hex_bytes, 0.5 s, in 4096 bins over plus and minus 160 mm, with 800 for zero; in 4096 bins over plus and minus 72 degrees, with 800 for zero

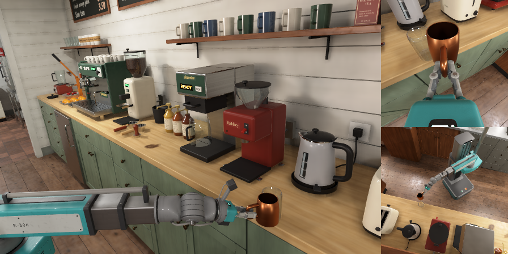R 150 531 671, 91 34 23, 24 0 -97, 10. Camera 627, -2 33 94, 100 7 0

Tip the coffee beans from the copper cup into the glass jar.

8A789F9DD78D804824FFF
